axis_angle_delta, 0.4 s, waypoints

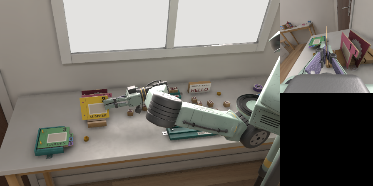R 786 129 115, 69 70 -18, 68 -71 -19, 1. Base. Camera 183 800 815, 44 -68 -58, -83 -56 2

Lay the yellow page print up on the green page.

position: 2.2 4.1 4.6; rotation: 0.66 0.75 -0.08 21.3; gripper: 0.0
base: 0.0 0.0 0.0
